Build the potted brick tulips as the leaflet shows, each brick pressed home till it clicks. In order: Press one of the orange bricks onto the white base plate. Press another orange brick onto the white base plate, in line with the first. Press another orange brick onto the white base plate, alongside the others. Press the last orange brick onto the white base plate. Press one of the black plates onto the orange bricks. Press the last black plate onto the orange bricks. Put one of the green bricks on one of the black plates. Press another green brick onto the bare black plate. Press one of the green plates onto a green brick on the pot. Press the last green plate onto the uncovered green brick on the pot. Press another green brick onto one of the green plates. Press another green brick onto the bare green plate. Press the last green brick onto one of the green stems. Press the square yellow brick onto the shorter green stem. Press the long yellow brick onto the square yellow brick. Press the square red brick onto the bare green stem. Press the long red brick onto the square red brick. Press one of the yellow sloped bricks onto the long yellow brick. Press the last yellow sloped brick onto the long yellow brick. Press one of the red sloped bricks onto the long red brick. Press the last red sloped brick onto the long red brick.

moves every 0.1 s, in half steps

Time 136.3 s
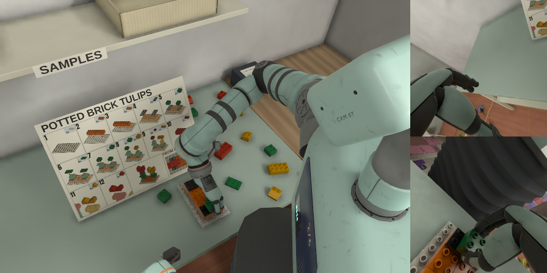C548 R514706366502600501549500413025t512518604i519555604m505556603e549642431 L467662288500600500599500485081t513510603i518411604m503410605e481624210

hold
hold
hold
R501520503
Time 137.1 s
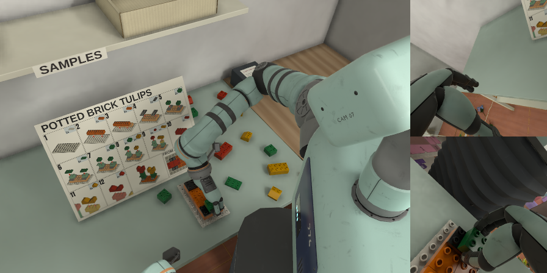C548 R514708366502600502549500413025t513518604i521556605m506556603e549643431 L466662288500600500599500485081t513510603i518411604m503410605e481624210

R501504503t501518496i498492498m499493499
R503490502t500499500i500499500m500499500
R502490501i500500499m500500499
Rt500498500i500501500m500501499
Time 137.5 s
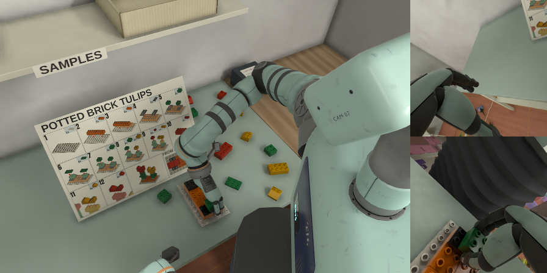C548 R514707367503600502549500413029t512515604i521557605m506557604e549642431 L466662288500600500599500485081t513510603i518411604m503410605e481624210

R503490499t500499500i500502500m500502500
R503488499t500507499i499499500m500501501
R501490498t501518497i499494499m500496500
Rt502527493i498489497m499491498
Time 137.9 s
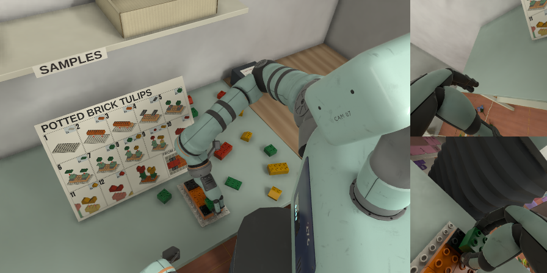C548 R514706367502600502549500413028t512518604i520558605m506559604e549641432 L466662288500600500599500485081t513510603i518411604m503410605e481624210

Rt503527492i498486496m499488496
Ri498485495m499486495
Ri498484495
Rt503526491
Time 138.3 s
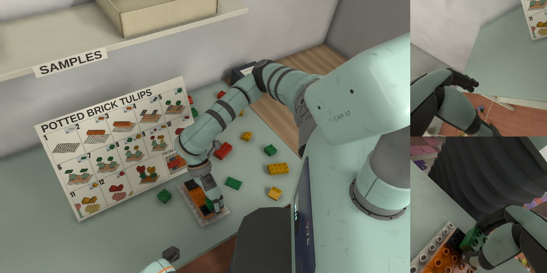C548 R514706367503600502549500413026t512519605i520557605m505558604e549641432 L466662288500600500599500485081t513510603i518411604m503410605e481624210

Ri498486496m500488496
hold
R503494499
R502490501
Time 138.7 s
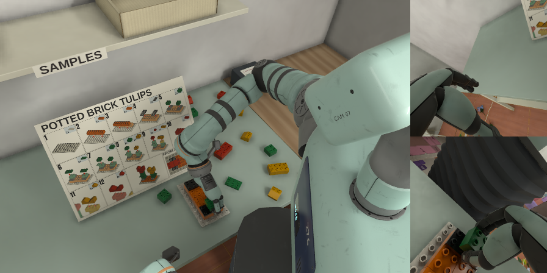C548 R514705367503600502549500413026t512520604i519558605m505558605e549641432 L466662288500600500599500485081t513510603i518411604m503410605e481624210

R502486508
R503484515
R503488511
hold
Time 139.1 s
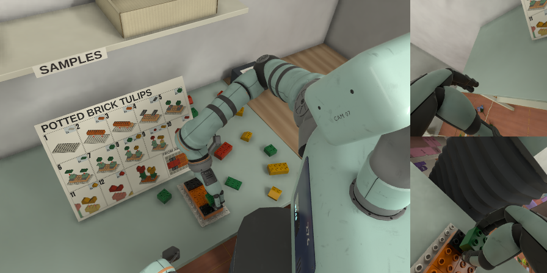C548 R514703369502600502549500413026t512520604i519558605m505558605e550639433 L466662288500600500599500485081t513510603i518411604m503410605e481624210

hold
hold
R501514494494498506500
R501530487488498509500
R501524487492500507500
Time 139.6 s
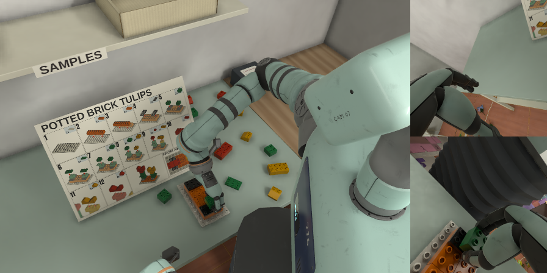C548 R514707367499600497550498414026t512520604i519558605m505558605e552641432 L466662288500600500599500485081t513510603i518411604m503410605e481624210

R500510488
R500504491
hold
hold
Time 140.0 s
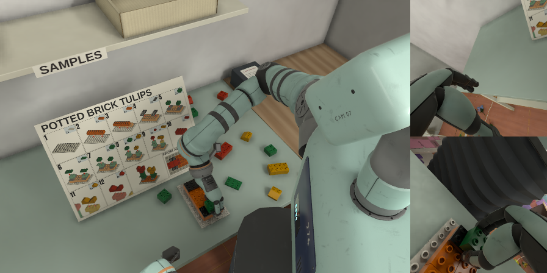C548 R513708366498600496550498414026t512520604i519558605m505558605e552643431 L466662288500600500599500485081t513510603i518411604m503410605e481624210

hold
R503494499t502526491i499486496m499487495
R501488498500498500500
R501494498
R501502498
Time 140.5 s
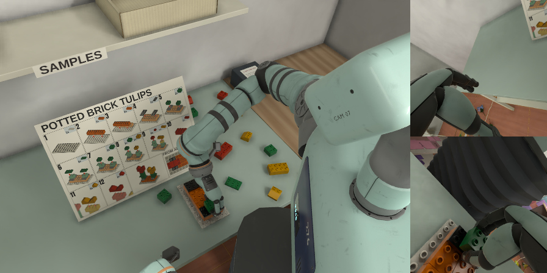C548 R513707366498600496551498414026t512520604i520558605m505558605e552643432 L466662288500600500599500485081t513510603i518411604m503410605e481624210

R501504498
R503502499
R503500499
hold
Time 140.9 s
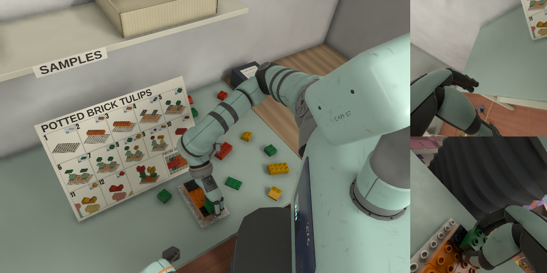C548 R513708366498600496551498414026t512520604i520558605m505558605e552643431 L466662288500600500599500485081t513510603i518411604m503410605e481624210

hold
R500504500t502531488i498483495m500484493e505510496
R500510500t503532487i498482494
R503516499
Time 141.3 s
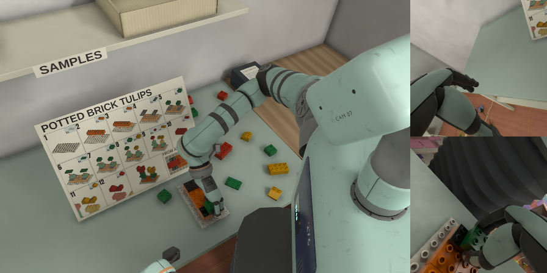C548 R513709366498600496551498414025t512520604i520557605m505558604e552644431 L467662288500600500599500485081t513510603i518411604m503410605e481624210

R503520499m499484493
Rt504533486m499485494
hold
hold
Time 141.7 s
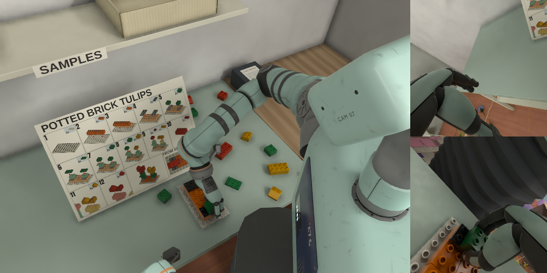C548 R513709366497600496551498414025t513520604i520557605m505558604e552645431 L467662288500600500599500485081t513510603i518411604m503410605e481624210

R502506501t503526491i498487496m500489496
R502498501t501509498i499495499m500496499
R502496501t500499500i500501500m500501500
Rt500498500
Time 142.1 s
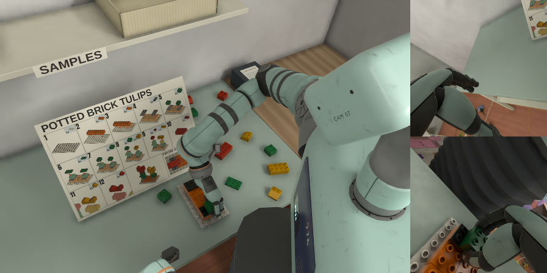C548 R513709366498600496551498414027t513519604i520559605m505559605e552644431 L466662288500600500599500485081t513510603i518411604m503410605e481624210

Rt500498500i500501500m500501500
Rt500497500i500502500m500502500
Rt500494500i500505500m500505500
R501498498t500493501i500505500m500505500
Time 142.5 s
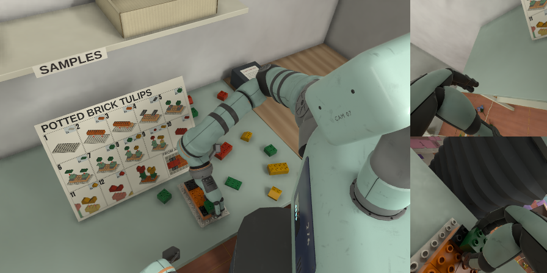C548 R513709366498600496551497414033t512517603i520562605m505562605e552644431 L466662288500600500599500485081t513510603i518411604m503410605e481624210

Rm500503500
Rt500495501m500501501
Rt501496501
Rt501496501
R501498498
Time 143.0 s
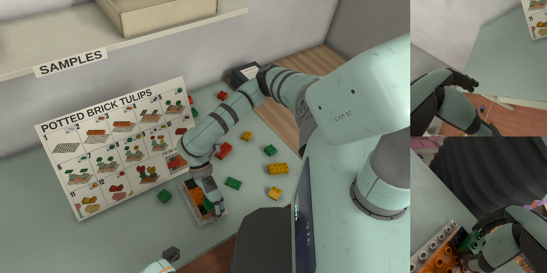C548 R513709366498600496551498414038t512514604i520565605m505564605e552644431 L466662288500600500599500485081t513510603i518411604m503410605e481624210

R503480499
R503458502500498500500
R510450510500486500500t500501500
R522454522500474500500t500500499i500503500m500503500
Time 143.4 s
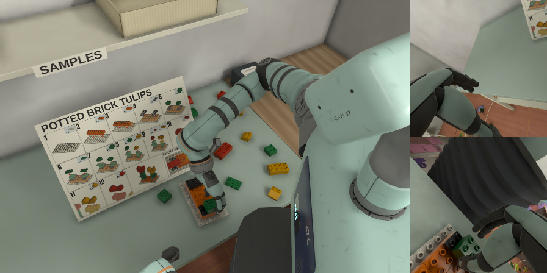C548 R514703366498600496553498415041t513511605i520565605m505564605e552639433 L466662288500600500599500485081t513510603i518411604m503410605e481624210

R531464534501468498500t500499500m500504500
R536476541501464498500t500499500i500503500
R539484545500464500500
R541490546503466499500
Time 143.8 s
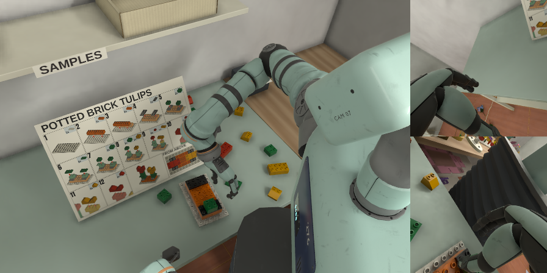C548 R522696376499600496575498434045t513511605i520568605m505568606e554631437 L466662288500600500599500485081t513510603i518411604m503410605e481624210

R541494546503466499500
R542496547501464498500
R542496547503464499500
R541498546503466499500
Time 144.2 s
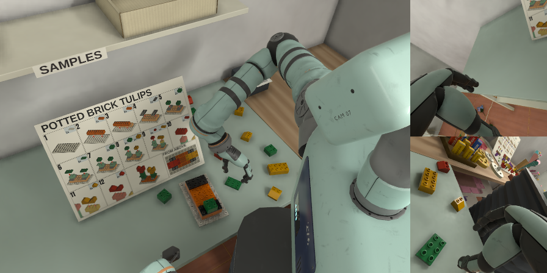C548 R531695387500600497590499456045t513511605i520568605m505568606e558624439 L466662288500600500599500485081t513510603i518411604m503410605e481624210

R541500546503466499500
R542502547502464501500
R541502546502464501500
R541502546503466499500
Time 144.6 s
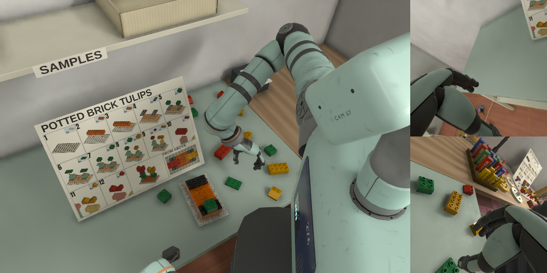C548 R540696398500600498598499482045t513511605i520568605m505568606e564617440 L466662288500600500599500485081t513510603i518411604m503410605e481624210

R542504544503466499500
R542506544502466501500
R541506546502466501500
R541506546503464499500
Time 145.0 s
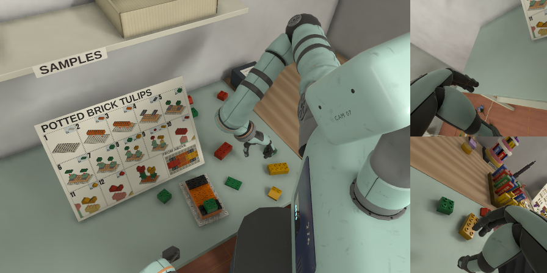C548 R549698408500600499600500509045t513511605i520568605m505568606e569611441 L466662288500600500599500485081t513510603i518411604m503410605e481624210

R542508544503464499500
R542510544502466501500
R539514545502466501500
R540516543502466501500
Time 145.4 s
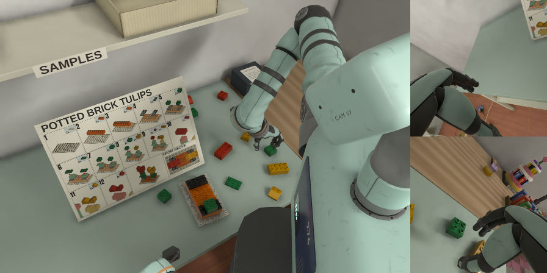C548 R558701419500600500593500536045t513511605i520568605m505568606e573605440 L466662288500600500599500485081t513510603i518411604m503410605e481624210

R536520538502466501500
R531526531502470501500
R518518517500480500500
R506504506
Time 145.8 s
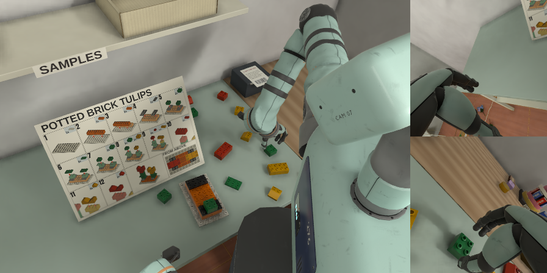C548 R564706426500600500583500555045t513511605i520568605m505568606e576604440 L466662288500600500599500485081t513510603i518411604m503410605e481624210

hold
hold
hold
hold
R507508499502498501500
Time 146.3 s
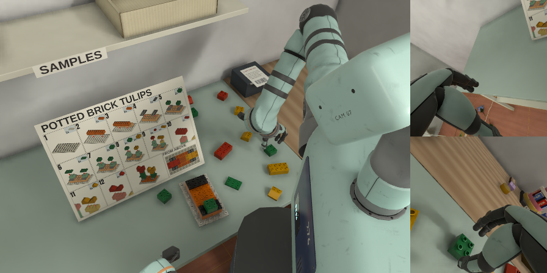C548 R564707426500600500583500555045t513511605i520568605m505568606e576604440 L466662288500600500599500485081t513510603i518411604m503410605e481624210

R510518499
R508524498500498500500
R503526499t500503500i500497500m500497500
R501522498t500506500i500495500m500495500
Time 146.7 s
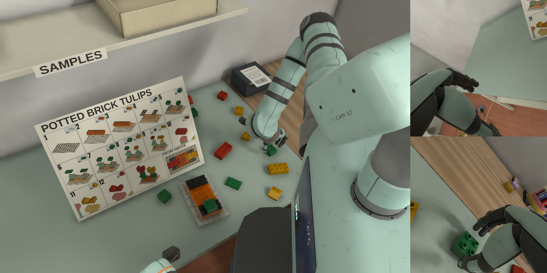C548 R565712426500600500582500557044t513511605i520568605m505568606e577610440 L466662288500600500599500485081t513510603i518411604m503410605e481624210

R501514498i500495500m500495500
R501504498t500505500i500495500m500495500
Rt500504500i500495500m500495500
Rt500504500i500495500m500495500
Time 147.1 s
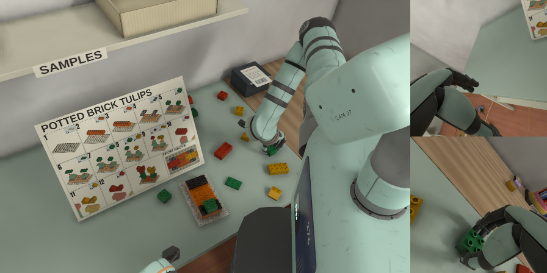C548 R565714426500600500582500557032t513517605i520561605m505562606e578613440 L466662288500600500599500485081t513510603i518411604m503410605e481624210

Rt500504500i500495500m500494500
R501498498t499500500i500499500m500497500
Rt500510498i499496499m500496498
Rt502521494i499491497m500492496
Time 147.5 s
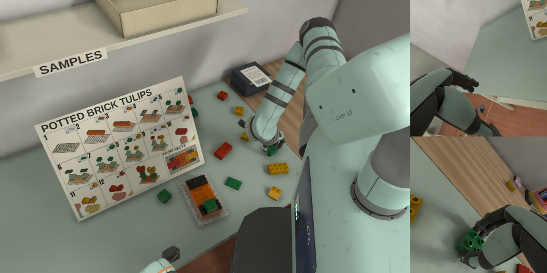C548 R565714426500600500582500557028t513518605i520559605m505559605e578613440 L466662288500600500599500485081t513510603i518411604m503410605e481624210

Rt503529490i499487496m500488495
R501494498
R494476494i498487496m500487495
R485458487500502500500
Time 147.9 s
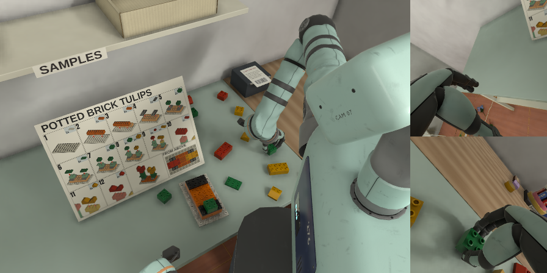C548 R564711425500600500583500556026t513520604i520558605m506558605e577611440 L466662288500600500599500485081t513510603i518411604m503410605e481624210

R462454474500504500500
R436460462
R423468454500504500500e472544500
R415476447e464564498
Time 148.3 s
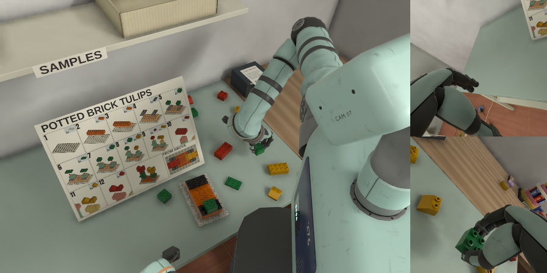C548 R549703417500600500584500554026t513520604i519558605m506558605e572613440 L466662288500600500599500485081t513510603i518411604m503410605e481624210

R411482446499504502500
R411484446499504502500
R411488446500504500500
R410490445502504501500
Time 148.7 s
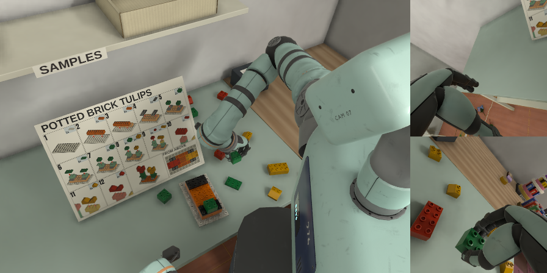C548 R529701405500600500586500551026t513520604i519558605m506558605e557627438 L466662288500600500599500485081t513510603i518411604m503410605e481624210

R410492445502506501500
R411494446
R415498447499504502500
R420500450499504502500
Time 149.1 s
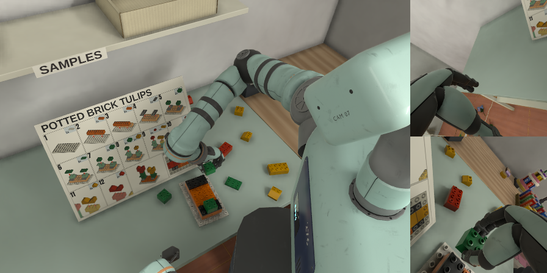C548 R509701393500600501588499548026t513520604i519558605m506558605e536633431 L466662288500600500599500485081t513510603i518411604m503410605e481624210

R434504458499504502500
R450506470
R473504483
hold
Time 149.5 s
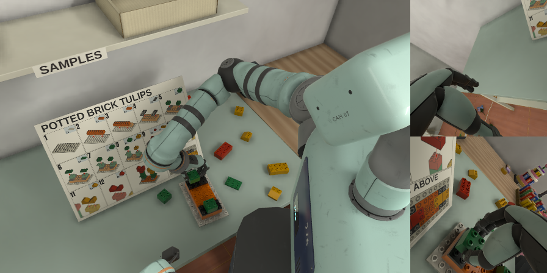C548 R499702387500600501588500547026t513520604i519558605m506558605e525636425 L466662288500600500599500485081t513510603i518411604m503410605e481624210

hold
hold
R511506501499506502500
R517514503499510502500
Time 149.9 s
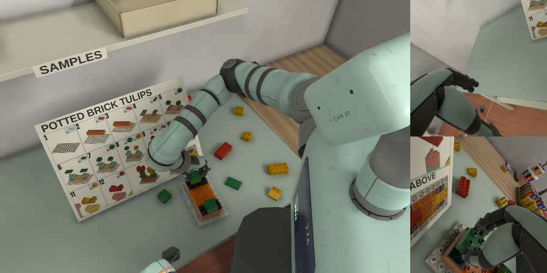C548 R500704388499600500590501544026t513520604i519558605m506558605e526637425 L466662288500600500599500485081t513510603i518411604m503410605e481624210

R516514500
R513510498
hold
hold
hold
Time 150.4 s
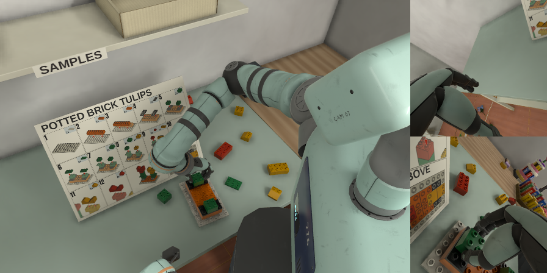C548 R502706388499600500590501543026t513520604i519558605m506558605e529639425 L466662288500600500599500485081t513510603i518411604m503410605e481624210

R501502498t504532487i499484495m498484494
R500508500t504533486i499483495m498483493
R502512501
R503518499e508522493
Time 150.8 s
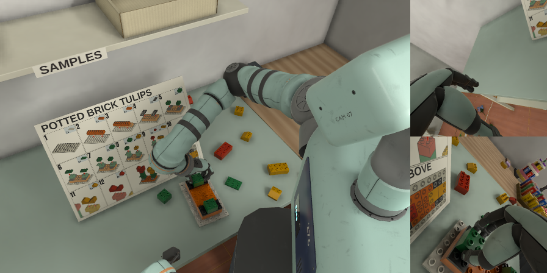C548 R502707388499600500590501543025t513520604i521558605m504558605e529640425 L467662288500600500599500485081t513510603i518411604m503410605e481624210

hold
R502512501
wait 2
R502504501t501518495i498491498m500491497
R502496501t500499500i500499500m500499500
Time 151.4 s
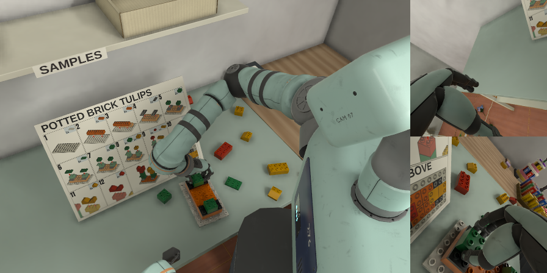C548 R502707388499600500590501543025t513520604i521558605m504558605e529641425 L466662288500600500599500485081t513510603i518411604m503410605e481624210

R503496499i500501500m500501500
Rt500499500i501502500m500502500
R503496499t500499500i500502500m500502500
Rt500499500i500503500m500503500
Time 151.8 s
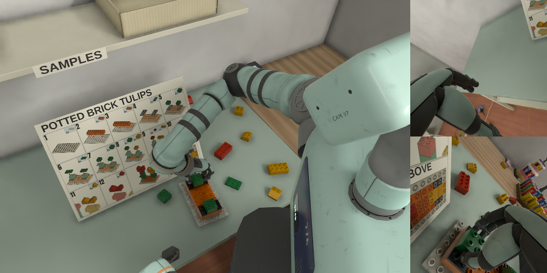C548 R502707388499600500590501543031t513517604i521560605m504560605e529640425 L466662288500600500599500485081t513510603i518411604m503410605e481624210

Rt500495500i500505500m500505500
Rt500496500i500504500m501504500
R500496500t500498500
R501484498i499500500
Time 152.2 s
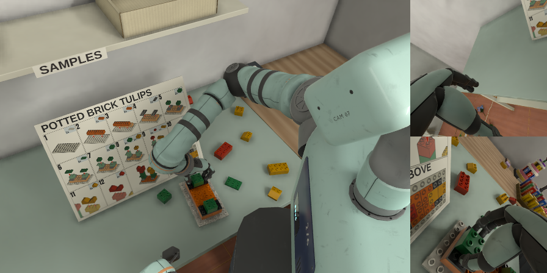C548 R502706388499600500590501543038t513513605i521565605m505565605e529640425 L466662288500600500599500485081t513510603i518411604m503410605e481624210

R503470499i499500500
R503464499
R503466499
R501478498
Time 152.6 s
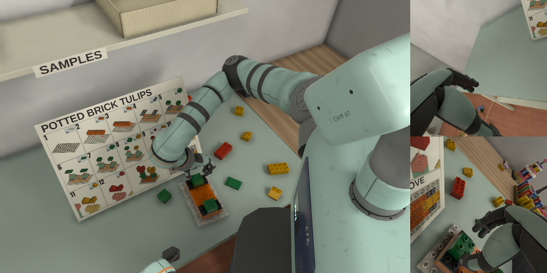C548 R502700388499600500590501543038t513514604i520565605m505565605e528635427 L466662288500600500599500485081t513510603i518411604m503410605e481624210

hold
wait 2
Ri500501500m500499500
Rt500494501i499507502m500492497
Rt499486501i496516501m499479483
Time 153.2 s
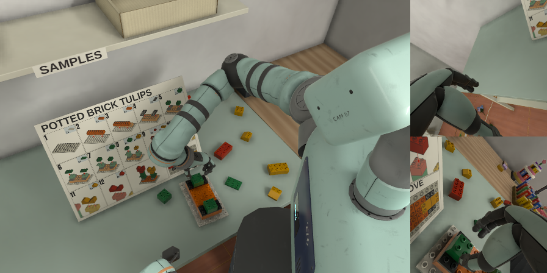C548 R502699388499600500590501543039t513513605i520566606m505563604e527634427 L466662288500600500599500485081t513510603i518411604m503410605e481624210

Rt500479499i496519499m500474467
Rt500481498i495517497m500482466
Ri496510498m501492477
Rm500499489
